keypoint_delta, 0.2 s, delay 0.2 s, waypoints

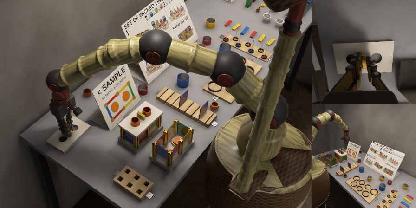R -321 1362 1102, 0 100 0, 56 0 83, 11. Base. Camera 1398, 2 74 68, 100 -2 0

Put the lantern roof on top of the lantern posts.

R499470500507499510495499491 B500501500
